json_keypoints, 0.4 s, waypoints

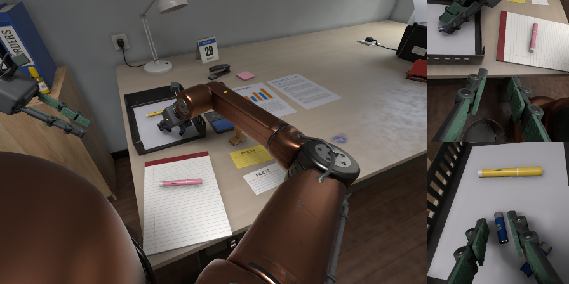R 684 159 36, 32 66 -68, 90 -44 0, 32. L 443 257 176, 33 -59 -73, -87 -49 0, 35. Camera 163 -265 517, 68 31 -67, 39 -92 -3
{"right": {"points": [645.5, 79.5, 117.8, 660.3, 169.9, 36.0, 707.2, 147.2, 36.0]}, "left": {"points": [403.1, 328.1, 263.6, 419.2, 243.4, 175.7, 467.1, 270.0, 175.9]}}

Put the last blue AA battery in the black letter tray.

{"right": {"points": [631.2, 50.9, 190.2, 646.0, 141.3, 108.4, 692.9, 118.6, 108.4]}, "left": {"points": [402.6, 327.8, 263.9, 418.9, 243.2, 176.0, 466.7, 269.8, 176.3]}}
